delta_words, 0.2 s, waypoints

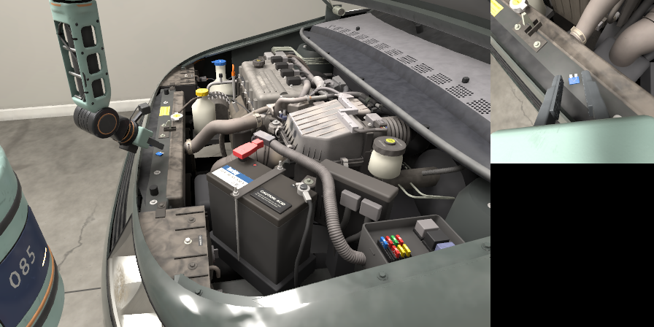R -263 489 878, 37 67 64, 86 0 -50, 28. Camera 1240, -1 53 84, 100 2 0

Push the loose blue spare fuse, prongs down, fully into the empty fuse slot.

R right 1 down 3 away 1
